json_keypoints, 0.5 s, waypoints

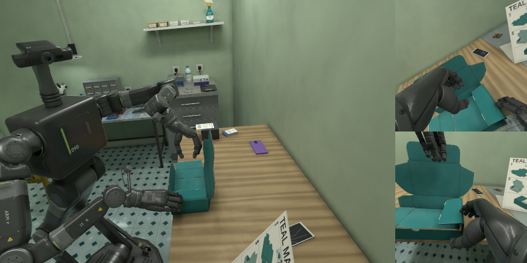R 442 -13 922, 19 61 -77, 96 5 27, 72, tips 15 3 125, 21 90 126, 4 90 126, -12 91 122, -27 92 108. L 498 79 1082, 6 -21 -98, -95 -30 0, 33, tips 15 -23 124, 21 -72 126, 4 -71 125, -13 -72 122, -28 -74 110. Base. Camera 805 -613 1548, -32 84 -44, 95 31 -8
{"right": {"points": [419.2, -85.5, 1014.9, 397.5, -15.3, 909.5, 485.6, -10.5, 934.4], "thumb": [15.2, 3.5, 124.6], "index": [21.2, 90.1, 126.0], "middle": [3.7, 90.2, 125.6], "ring": [-12.5, 90.6, 121.8], "little": [-27.2, 92.2, 108.1]}, "left": {"points": [490.4, 103.6, 1199.5, 472.2, 70.8, 1082.4, 523.1, 87.0, 1082.2], "thumb": [14.6, -22.9, 124.1], "index": [20.8, -71.6, 125.6], "middle": [4.3, -71.0, 125.1], "ring": [-12.7, -71.8, 121.8], "little": [-28.0, -74.0, 109.6]}, "base": [0.0, 0.0, 0.000]}

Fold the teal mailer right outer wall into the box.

{"right": {"points": [422.6, -83.7, 1009.0, 408.7, -13.8, 906.2, 477.4, -10.1, 924.0], "thumb": [15.3, 15.3, 124.6], "index": [21.2, 82.2, 125.2], "middle": [3.7, 78.6, 125.7], "ring": [-12.5, 77.7, 121.8], "little": [-27.0, 78.7, 109.6]}, "left": {"points": [547.6, 125.7, 1272.4, 519.0, 109.5, 1153.9, 570.6, 122.7, 1151.7], "thumb": [14.7, -22.7, 124.2], "middle": [4.3, -71.0, 125.0], "ring": [-13.0, -71.4, 121.8], "little": [-27.9, -74.2, 109.6]}}
